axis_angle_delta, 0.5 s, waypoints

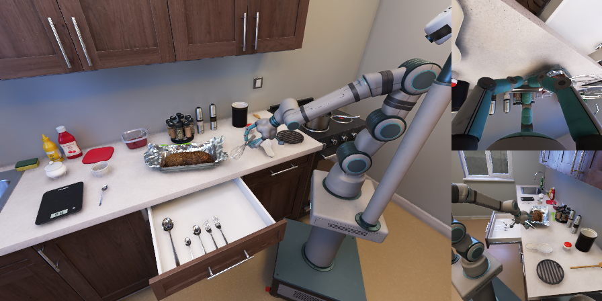R 502 -48 284, 63 -5 -77, 54 74 39, 18, tips 0 -18 176, 13 5 174, -21 12 178. Camera 284 880 865, 30 -78 -55, -94 -35 -2

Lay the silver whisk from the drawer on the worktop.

position: 1.5 -5.4 -0.3; rotation: 0.08 0.71 0.70 10.5; gripper: 0.4; thumb: 0.0 0.3 -0.1; index: -1.0 0.4 -0.3; middle: 1.6 -1.0 -1.0
